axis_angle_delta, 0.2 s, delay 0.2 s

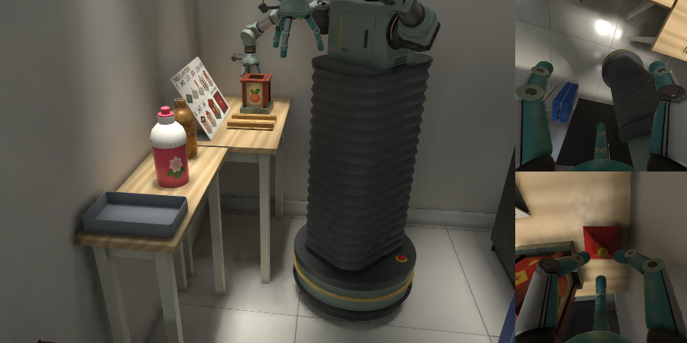R 12 -775 848, 0 0 -100, -99 -13 0, 43, tips 0 -27 147, 26 15 147, -27 15 147. L 448 69 1202, 0 0 -100, 0 -100 0, 142, tips 0 82 147, 71 -41 147, -71 -41 147. Base. Camera 1321 1089 1465, -52 -72 -45, -81 59 -2

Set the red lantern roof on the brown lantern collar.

right position: -0.1 -0.1 -4.7; rotation: -0.64 0.47 0.61 0.4; gripper: 2.3; thumb: 0.0 0.7 -0.2; index: -0.8 -0.4 -0.3; middle: 0.8 -0.4 -0.2
left position: 0.0 0.0 0.0
base: 0.0 0.0 0.0
